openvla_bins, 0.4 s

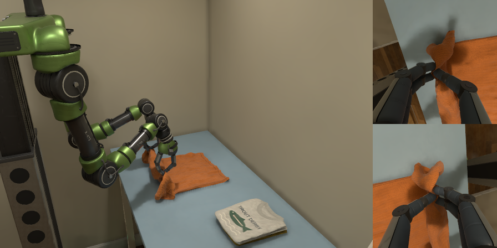R -103 217 1489, -18 97 16, -93 -11 -34, 0, tips 0 -6 142, 12 6 144, -12 6 144. L -193 126 1709, -28 87 41, 96 24 14, 0, tips 0 6 142, 12 -6 145, -12 -7 145. Base. Camera 1693, -3 -92 -39

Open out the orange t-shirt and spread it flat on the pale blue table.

140 137 142 132 127 130 0 128 128 128 128 128 128 128 128 128 143 140 134 124 128 127 0 128 128 128 128 128 128 128 128 128 128 128 128
